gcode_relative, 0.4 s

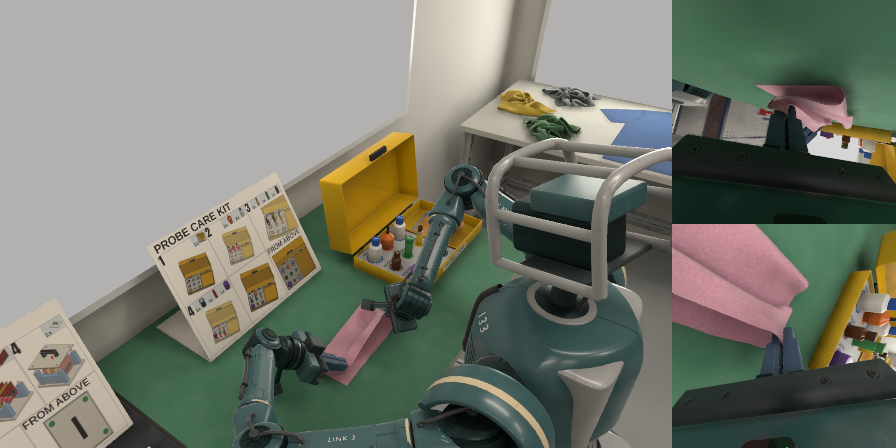R 417 -174 827, 50 -44 -75, 59 -45 66, 2. L 417 38 830, -44 -69 -57, 84 -54 1, 2. Base. Camera -57 705 1753, 49 -67 -56, -81 -59 0

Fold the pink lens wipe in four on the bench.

T1 G91 G1 X0.5 Y0.1 Z1.7 A0.0 B0.0 C0.0 S0.0
T2 G91 G1 X0.6 Y0.4 Z1.1 A0.0 B0.0 C0.0 S0.0
